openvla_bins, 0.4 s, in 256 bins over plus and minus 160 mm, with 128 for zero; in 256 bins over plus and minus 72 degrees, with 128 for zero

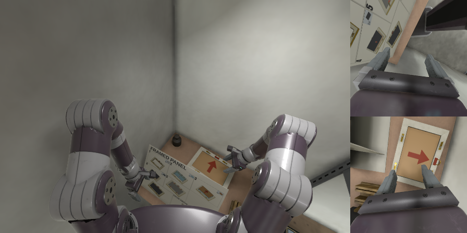R 304 291 776, -41 57 71, 22 -70 68, 66. L -163 360 654, 15 79 60, -27 62 -74, 94. Base. Camera 911, 0 -73 -69

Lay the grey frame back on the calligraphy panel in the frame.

153 160 55 135 112 93 139 128 128 128 128 128 128 255 128 128 128
